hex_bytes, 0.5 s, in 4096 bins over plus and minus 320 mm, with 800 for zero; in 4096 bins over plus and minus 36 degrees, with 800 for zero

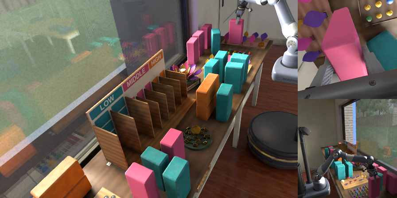R 716 817 2116, -14 98 14, -52 5 -85, 54. Base. Camera 1094, -9 60 80, 99 16 0

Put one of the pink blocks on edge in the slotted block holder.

7649E1634A798A64CD881800800800
